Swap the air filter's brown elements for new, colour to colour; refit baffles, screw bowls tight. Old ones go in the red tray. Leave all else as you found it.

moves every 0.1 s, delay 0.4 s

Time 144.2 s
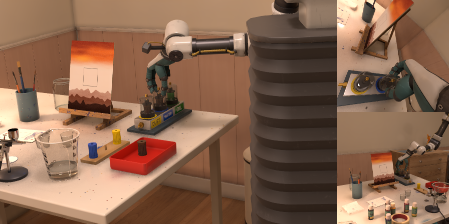C517 R484619694501600500437500578039t516520624i525574626m507574625r490540562l479539556e577569651

R500498499500462500500
R501498499500462500500
R501498499499462499500r499501499l500501499
R501498500499461499500
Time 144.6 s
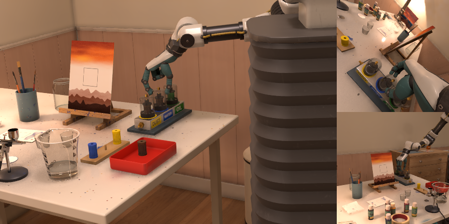C517 R484619694500600500402500520039t516520624i525574626m507574625r491539558l479539553e584560666

R501497500500459500500
R501498499500458500500r500502499l500501499
R501498499500459500500
R501498499500460499500
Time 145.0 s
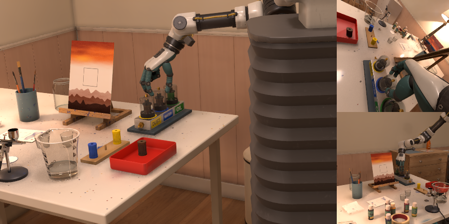C517 R484619694500600500409500459039t515520624i525574626m507574625r490541557l479541552e574553674

R501497499500465499500
R501497498500480500500
R501497498501493500500
R502497499
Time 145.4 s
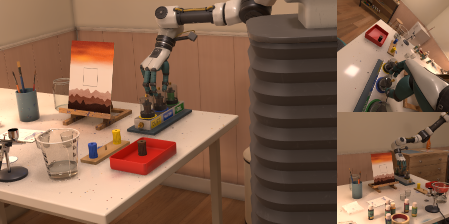C517 R484619694499600500442500419039t515520624i525574626m507574625r490542556l478542551e559551672

hold
Rt501513498i498492499m500493499
R501497499500501500500t500503500i500498500m500498500
R501497499500503500500t500498500i500501500m500501500
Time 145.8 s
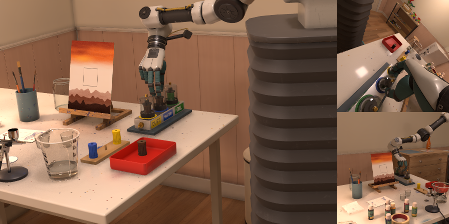C517 R484619694500600500472500404039t516519624i525573626m507574625r490543556l478542551e544548669

R502498499500507500500t500497500i500504500m500503500
R502498499501515500500t500497500m500504500
R501498500501528500500
R501498499500539500500m500501500
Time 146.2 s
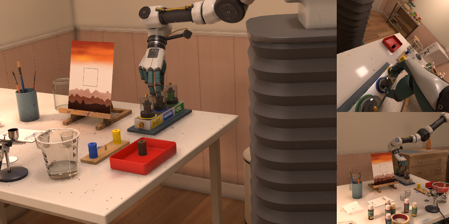C517 R484619694500600500471500404041t515519624i525574626m507574626r490543556l478542551e544547669

R502498498500543501500i500502500r500498502l500499501
R502498497500542501500
R501498498500541501500r500499502l500499501
R500499499500540501500r500500502l500500501
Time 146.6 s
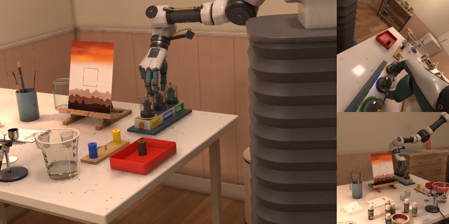C517 R484619695501600501450501414048t515515625i525578626m507578626r490543556l478542551e555551671

R499499498500539501500l501500501
R499498498500538501500r500500502l501500502
R499498498500539500500i500499500r500500502
R500499499500540500500i499499500
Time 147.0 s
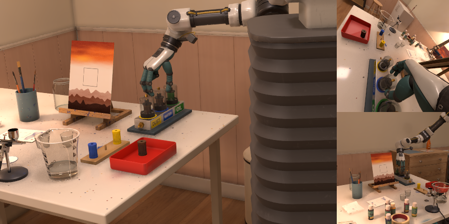C517 R484619694501600500409501459049t515515625i525579626m507578626r490541558l478541552e576553674

R500500499500542500500r500500502l500500502
R500500499500547500500r500500502
R499499499501551499500r500500502l501498503
R500500499501554499500r500500502l501498503
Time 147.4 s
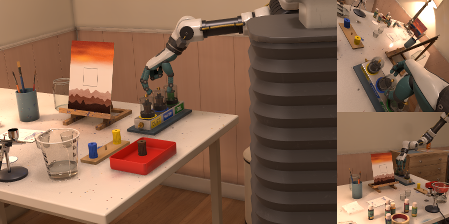C517 R484618694500600500402500521049t515515625i525579626m507578626r490541560l479541554e584561665

R499500499500556499500r500500502
R500500499500556499500r500500502l500500502
R500499499500556499500r500500502
R500499499500556498500
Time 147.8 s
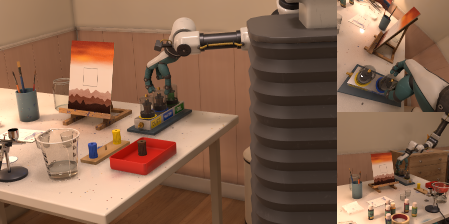C517 R484618694499600500439500579049t515515625i524579626m507578626r490541563l479539557e575570649

R500498498500550498500r500499501
R500498497500529498500t500501500
R501498498
hold
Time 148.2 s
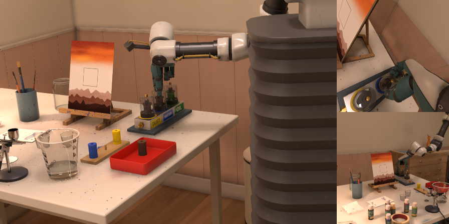C517 R484619694498600500506500600049t515515625i524579626m507578626r490541565l479539559e560571641

hold
R501498499500498500500t500505500i500494500m500494500
R500498499500493500500
R500499499500474500500t500501500i500493500m500494500
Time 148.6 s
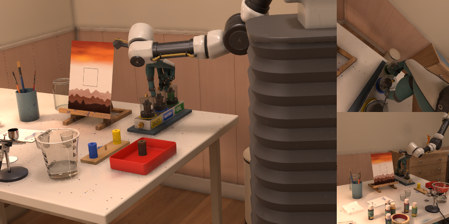C517 R484619694500600500550500587048t515515625i524579626m507578626r490540566l479539559e545566639

R501499499500455500500t500504499i500497499m500498499
R501498499500445501500t501512498i499494498m500495498r500501498l500500499
R501498499500444501500t501520496i499491498m499492497r500500497l501500497
R501498499500443500500t501521495i499489498m499491497
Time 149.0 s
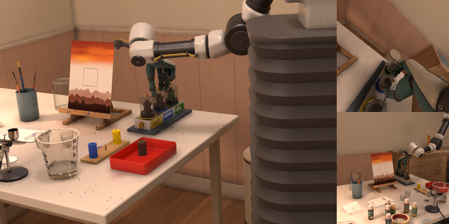C517 R484619694500600500542500591043t515517625i524575626m507575626r490540566l479539559e550568640

R500498499500443500500t500521496r500500497l501501497
R500498499500445501500i499488498m500491498r500500497
R501498499500449501500l500500498
R501498499499453500500r500500497l500500498
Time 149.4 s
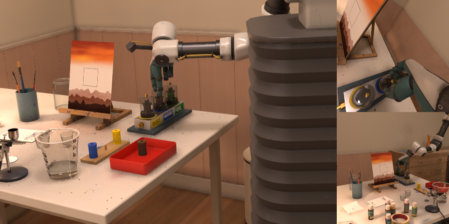C517 R484619694500600500475500597041t516518624i524574625m506573625r490540564l479539558e567571644

R500498499499458500500
R500498499499460500500t499519496m500489497r500500497l500501498
R501498499500461500500
R501498499500463500500
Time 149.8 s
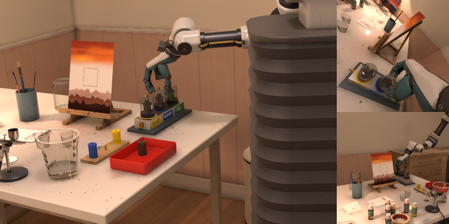C517 R484619694500600501413500550040t516519624i524574626m506574625r491540561l479540555e582565659

R501498499499462500500r499501499l500501499
R501498500499461499500
R501498500499459499500
R501498499500458500500t501519496r500501499l500501499
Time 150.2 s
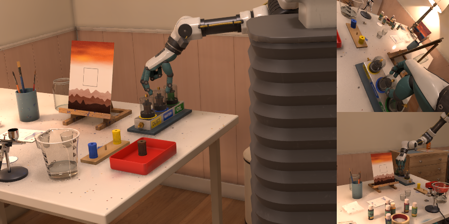C517 R484619694500600501401500485040t515519624i524574626m506574625r491540558l479540552e580555672

R501498500500459500500
R501498500500460499500
R501498499500465499500r500502499
R501498498499480499500
